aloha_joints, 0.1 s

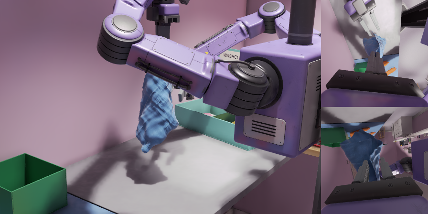R joints 116 30 51 104 34 -56 -97, 404 61 258, -37 88 -31, -92 -39 0, 35. L joints 113 38 106 103 -3 -149 -152, 405 118 412, 0 -1 -100, -96 28 0, 2. Torso joints 757. Base. Camera -424 1126 625, 61 -74 -29, -77 -64 2
[1.969, 0.659, 1.845, 1.800, -0.044, -2.600, -2.653, 0.02, 2.027, 0.526, 0.896, 1.816, 0.587, -0.978, -1.692, 0.37, 0.757, 0.000, 0.000, 0.000]

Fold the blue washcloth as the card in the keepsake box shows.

[1.969, 0.659, 1.846, 1.799, -0.044, -2.600, -2.653, 0.00, 2.019, 0.505, 0.910, 1.821, 0.589, -0.944, -1.705, 0.37, 0.757, 0.000, 0.000, 0.000]
